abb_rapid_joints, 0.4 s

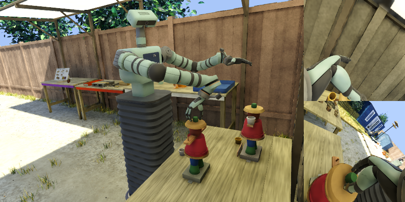R joints 74 34 -83 69 146 -143 -118, 457 -202 332, 0 0 -100, -72 -70 0, 38, tips 13 14 105, 18 64 105, 4 64 105. L joints 32 55 -18 101 77 -36 87, 575 223 553, 33 -91 -26, -94 -34 0, 81, tips 13 28 93, 17 -106 95, 3 -106 94. Torso joints 432. Base. Camera 846 -1110 728, -56 78 -28, 82 56 -8
T_ROB_R: MoveAbsJ [74.4,34.3,-82.9,69.2,145.9,-142.7,-118.3], vmax, fine, tool0;
T_ROB_R: g_MoveTo 37.5;
T_ROB_R: Set_thumb [12.9,13.7,104.8];
T_ROB_R: Set_index [17.6,63.9,105.5];
T_ROB_R: Set_middle [3.7,63.8,105.4];
T_ROB_L: MoveAbsJ [31.8,55.4,-18.2,100.9,77.1,-35.7,86.7], vmax, fine, tool0;
T_ROB_L: g_MoveTo 80.6;
T_ROB_L: Set_thumb [12.8,27.5,93.0];
T_ROB_L: Set_index [17.4,-105.6,95.5];
T_ROB_L: Set_middle [3.4,-106.3,94.2];
Set_torso [432.1];
Set_base [0.0,0.0,0.0];

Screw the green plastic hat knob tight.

T_ROB_R: g_MoveTo 22.7;
T_ROB_R: Set_thumb [12.9,21.4,104.8];
T_ROB_R: Set_index [17.6,54.6,105.5];
T_ROB_R: Set_middle [3.7,55.8,105.4];
T_ROB_L: Set_thumb [13.1,27.4,93.0];
T_ROB_L: Set_index [18.0,-107.9,92.3];
T_ROB_L: Set_middle [3.5,-106.6,93.9];
